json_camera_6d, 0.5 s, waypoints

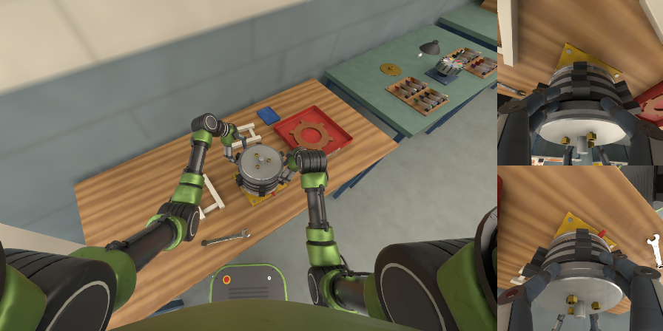R 148 22 852, -31 40 86, -32 81 -49, 59, tips 0 -37 145, 12 36 147, -12 41 147. L -39 -50 907, 35 65 67, 57 -72 40, 59, tips 0 39 145, 12 -36 147, -12 -37 147. Base. Camera 1718, 0 -52 -86
{"right": {"position": [0.148, 0.022, 0.852], "rotation": [0.897, 0.424, 0.123, -0.318, 0.813, -0.488], "gripper": 0.059, "thumb": [0.000, -0.037, 0.145], "index": [0.012, 0.036, 0.147], "middle": [-0.012, 0.041, 0.147]}, "left": {"position": [-0.039, -0.050, 0.907], "rotation": [-0.744, -0.238, 0.624, 0.567, -0.719, 0.402], "gripper": 0.059, "thumb": [0.000, 0.039, 0.145], "index": [0.012, -0.036, 0.147], "middle": [-0.012, -0.037, 0.147]}, "base": [0.000, 0.000, 0.000]}

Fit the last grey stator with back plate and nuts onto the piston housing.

{"right": {"position": [0.142, 0.023, 0.856], "rotation": [0.896, 0.417, 0.154, -0.300, 0.822, -0.484], "gripper": 0.060, "thumb": [0.000, -0.039, 0.145], "index": [0.012, 0.037, 0.147], "middle": [-0.012, 0.039, 0.146]}, "left": {"position": [-0.032, -0.045, 0.909], "rotation": [-0.732, -0.233, 0.640, 0.575, -0.715, 0.398], "gripper": 0.101, "thumb": [0.000, 0.067, 0.145], "index": [0.012, -0.063, 0.147], "middle": [-0.012, -0.054, 0.147]}, "base": [0.000, 0.000, 0.000]}
